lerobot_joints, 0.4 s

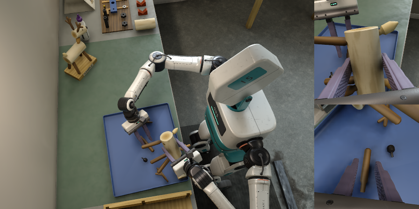R joints 90 23 -83 76 -65 84 -64, 481 -8 59, -23 44 -87, 89 45 0, 35. L joints 87 73 -75 136 -73 43 -7, 377 72 149, 27 -79 -55, -93 -36 6, 62. Torso joints 371. Base. Camera 510 427 1324, -9 -44 -89, -97 23 -1
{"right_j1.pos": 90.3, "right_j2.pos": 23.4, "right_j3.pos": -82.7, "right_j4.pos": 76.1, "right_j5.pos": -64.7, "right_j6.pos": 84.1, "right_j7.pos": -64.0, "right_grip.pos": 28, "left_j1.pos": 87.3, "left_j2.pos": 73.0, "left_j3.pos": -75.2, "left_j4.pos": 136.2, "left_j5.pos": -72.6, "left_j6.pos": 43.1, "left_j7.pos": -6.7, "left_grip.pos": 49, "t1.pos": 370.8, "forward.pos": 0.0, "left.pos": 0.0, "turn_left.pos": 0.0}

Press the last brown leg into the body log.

{"right_j1.pos": 88.2, "right_j2.pos": 23.0, "right_j3.pos": -85.5, "right_j4.pos": 77.7, "right_j5.pos": -65.9, "right_j6.pos": 79.7, "right_j7.pos": -64.1, "right_grip.pos": 28, "left_j1.pos": 87.5, "left_j2.pos": 73.1, "left_j3.pos": -75.0, "left_j4.pos": 136.2, "left_j5.pos": -72.5, "left_j6.pos": 43.2, "left_j7.pos": -6.6, "left_grip.pos": 41, "t1.pos": 370.0, "forward.pos": 0.1, "left.pos": 0.0, "turn_left.pos": 0.0}
